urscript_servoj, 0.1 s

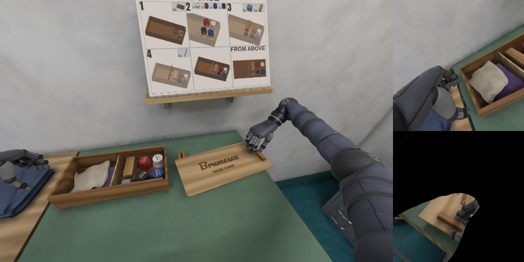R joints 69 48 -57 48 115 -108 -94, 542 -368 868, -13 17 -98, -18 96 20, 21, tips 16 25 124, 21 62 125, 4 61 126, -13 62 121, -28 58 110. L joints 37 85 -29 108 83 -58 26, 512 411 938, 4 -19 -98, -100 0 -4, 60, tips 15 -9 124, 21 -84 125, 4 -85 125, -12 -85 121, -28 -87 109. Torso joints 597. Base. Head -11 37. Camera 135 -17 1323, 78 -16 -60, -20 -98 0
servoj([1.2087, 0.8330, -0.9869, 0.8416, 2.0132, -1.8817, -1.6466]) # right
rq_move(199) # right
set_thumb([0.016, 0.025, 0.124]) # right
set_index([0.021, 0.062, 0.125]) # right
set_middle([0.004, 0.061, 0.126]) # right
set_ring([-0.013, 0.062, 0.121]) # right
set_little([-0.028, 0.058, 0.110]) # right
servoj([0.6407, 1.4807, -0.5084, 1.8883, 1.4453, -1.0206, 0.4456]) # left
rq_move(95) # left
set_thumb([0.015, -0.009, 0.124]) # left
set_index([0.021, -0.084, 0.125]) # left
set_middle([0.004, -0.085, 0.125]) # left
set_ring([-0.012, -0.085, 0.121]) # left
set_little([-0.028, -0.087, 0.109]) # left
set_torso([0.597])
set_base([0.000, 0.000, 0.0000])
set_head([-0.2006, 0.6421])

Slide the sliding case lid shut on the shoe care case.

servoj([1.1934, 0.8600, -0.9505, 0.9061, 2.0439, -1.7944, -1.5223]) # right
rq_move(238) # right
set_thumb([0.018, 0.058, 0.112]) # right
set_index([0.020, 0.047, 0.119]) # right
set_middle([0.004, 0.049, 0.121]) # right
set_ring([-0.012, 0.059, 0.120]) # right
servoj([0.6391, 1.4837, -0.5087, 1.8903, 1.4465, -1.0175, 0.4465]) # left
set_thumb([0.015, -0.010, 0.124]) # left
set_middle([0.004, -0.084, 0.125]) # left
set_ring([-0.012, -0.084, 0.121]) # left
set_base([0.000, 0.000, 0.0001])
